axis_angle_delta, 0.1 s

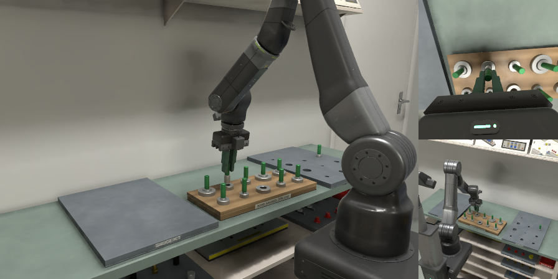R 513 -6 95, 14 -2 -99, -9 -100 0, 14. Base. Camera -213 694 420, 74 -64 -23, -65 -76 0

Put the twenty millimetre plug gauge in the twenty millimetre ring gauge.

position: 0.0 0.0 -0.3; rotation: -0.05 -1.00 0.08 0.1; gripper: 0.0
base: 0.0 0.0 0.0
